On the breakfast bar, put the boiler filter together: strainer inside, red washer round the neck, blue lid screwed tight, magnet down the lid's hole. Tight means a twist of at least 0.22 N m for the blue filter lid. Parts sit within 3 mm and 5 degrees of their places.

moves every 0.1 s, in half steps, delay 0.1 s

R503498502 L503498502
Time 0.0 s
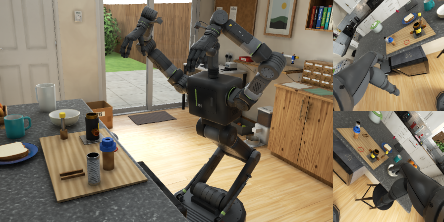C519 R459552632500600500428500431096t515488623i521606624m504606625r487607622l472604602e469549713 L532554566500600500572500569096t515512623i521394624m504394625r487393622l472396602e613551568

R503492502 L502492504e495502494
R505478506499500502500e491496492 L504478505499500502500e483502486
R505460506e489486488 L505462506e475494483
R505450506e491476484 L507450505e473484486
R505440503e501462484 L505440503e469474493
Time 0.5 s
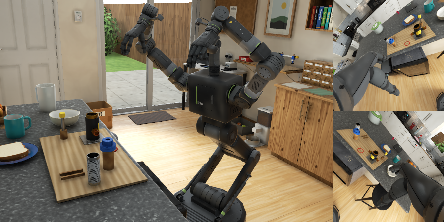C519 R460545633500600499428499431096t515488623i521606624m504606625r487607622l472604602e468546711 L533548567499600500572501569096t515512623i521394624m504394625r487393622l472396602e609549565

R503444502e503462485 L503444502e472472495
R500450500e504462491 L501450503e480470498
R500456500e502464494 L500456500e486470500
R500458500e502462497 L500458500e487470498
R500458500e502462497 L500458500e486470500
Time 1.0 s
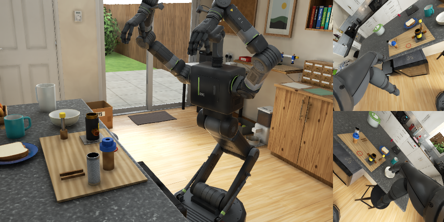C519 R460534633500600500428500431096t515488623i521606624m504606625r487607622l472604602e469538709 L533536567499600500572501569096t515512623i521394624m504394625r487393622l472396602e605543565

R500458500e502462497 L499458502e484470499
R500456500e502462494 L500456500e483470500
R500458500e500464493 L500458500e489466502
R498466499e498470496 L498466499e497468501
R498480499e494480498 L498480499e501476498
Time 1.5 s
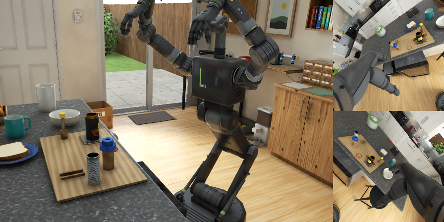C519 R460523633500600500428500431096t515488623i521606624m504606625r487607622l472604602e470527707 L532525567499600500572500569096t515512623i521394624m504394625r487393622l472396602e601534565

R500494500501500498500e494494498 L500494500501500498500
hold
L502498501
hold
hold
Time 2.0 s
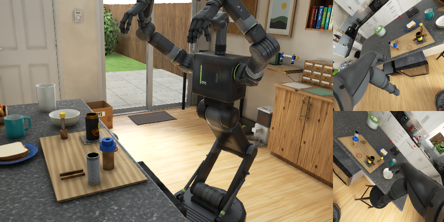C519 R459523632501600500428501431096t515488623i521606624m504606625r487607622l472604602e469527707 L532525566500600501572499569096t515512623i521394624m504394625r487393622l472396602e601533565

hold
B506500495
B516500485
B528499474
R488502492 B539498465
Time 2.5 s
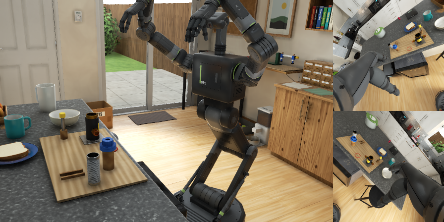C519 R457522634500600500426500433096t515488623i521606624m504606625r487607622l472604602e467527707 L528524566500600500574500567096t515512623i521394624m504394625r487393622l472396602e597532562

B547498458
B553498453
B556497449
B557497448
B555497451
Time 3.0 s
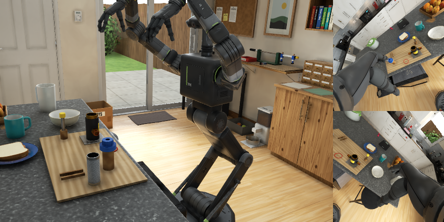C519 R429523636501600500416501446096t515488623i521606624m504606625r487607622l472604602e454527708 L487525557500600501584499554096t515512623i521394624m504394625r487393622l472396602e559532545

B550498455
B543498461
B535499468
R509496505499500502500 B524499478
B512500489
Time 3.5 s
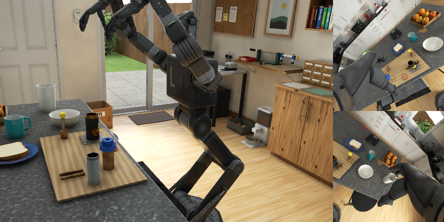C519 R405523644501600500409501459096t515488623i521606624m504606625r487607622l472604602e441526712 L451525558501600500591499541096t515512623i521394624m504394625r487393622l472396602e519532534

L510496503499500502500
R510494502 L510496502
hold
hold
hold
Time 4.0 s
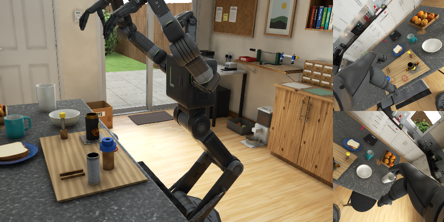C519 R406522645500600500408500460096t515488623i521606624m504606625r487607622l472604602e439526712 L451524558500600500592500540096t515512623i521394624m504394625r487393622l472396602e515532532

hold
hold
hold
hold
hold
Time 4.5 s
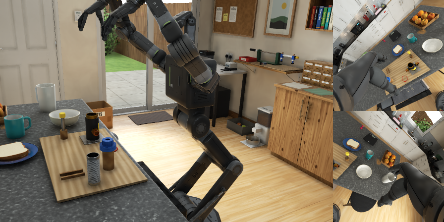C519 R404523645500600500408500460096t515488623i521606624m504606625r487607622l472604602e439527712 L450525558500600500592500540096t515512623i521394624m504394625r487393622l472396602e514532532

hold
E510502
E535506
E568512
E595517
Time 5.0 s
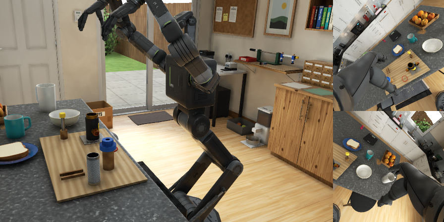C519 R404523645500600500408500460096t515488623i521606624m504606625r487607622l472604602e439527712 L450525558500600500592500540096t515512623i521394624m504394625r487393622l472396602e514532532

E606519
E596517
E568512
hold
hold
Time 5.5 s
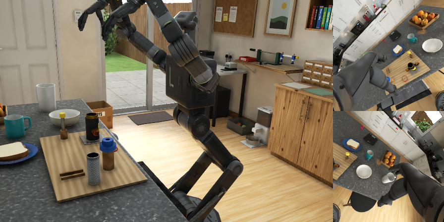C519 R404523645500600500408500460096t515488623i521606624m504606625r487607622l472604602e439527712 L450525558500600500592500540096t515512623i521394624m504394625r487393622l472396602e514532532

hold
hold
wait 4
Li501500500r500513502l500503502
Li502500500m501500500r500546492l502524507
Lm502500500r502562468l506556494
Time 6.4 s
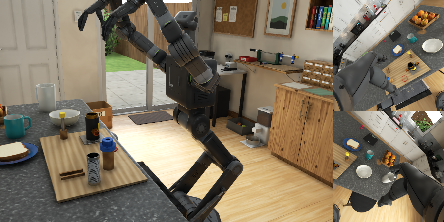C519 R404523645500600500408500460096t515488623i521606624m504606625r487607622l472604602e439527712 L450525558500600500592500540096t515512623i522394624m504394625r487400623l472397603e514532532

Li502500500r503551450l507562465
Lr502523453l505539452
Lr501505474l501511465
Ll500498486
Lt500499500i500503501m500501500r500500497l501499495
